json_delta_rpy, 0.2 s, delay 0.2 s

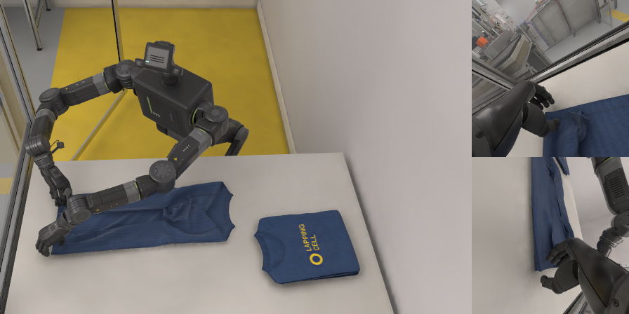R 600 -126 829, 37 5 -93, -8 100 2, 33, tips 15 23 125, 21 71 125, 4 71 125, -13 71 121, -28 74 110. L 754 6 830, 6 -4 -100, -84 54 -8, 33, tips 15 -23 124, 21 -71 125, 4 -71 125, -13 -71 122, -27 -73 109. Base. Camera 1244 970 2465, -57 -31 -76, -55 83 8

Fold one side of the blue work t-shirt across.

{"right": {"position": {"x": 0.4, "y": 0.4, "z": -1.4}}, "left": {"position": {"x": -1.0, "y": 0.1, "z": -1.5}}}
